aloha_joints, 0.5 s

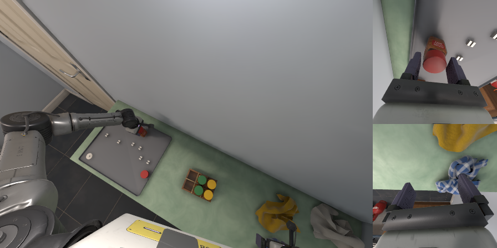R joints -6 91 -82 136 2 -45 88, 50 -400 169, 0 0 -100, 0 -100 0, 94. L joints 53 58 -100 94 62 -52 -46, 402 368 91, 0 0 -100, -100 7 0, 57. Torso joints 581. Base. Head 15 69. Camera 214 14 884, 35 9 -93, 26 -97 0
[0.917, 1.004, -1.740, 1.640, 1.084, -0.911, -0.800, 0.61, -0.101, 1.586, -1.436, 2.378, 0.043, -0.791, 1.543, 1.00, 0.581, 0.000, 0.000, 0.000, 0.262, 1.199]

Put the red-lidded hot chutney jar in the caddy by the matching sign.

[0.803, 1.012, -1.578, 1.642, 1.055, -0.970, 0.210, 0.61, -0.101, 1.587, -1.436, 2.379, 0.043, -0.790, 1.543, 1.00, 0.580, 0.000, 0.000, 0.000, 0.263, 1.199]
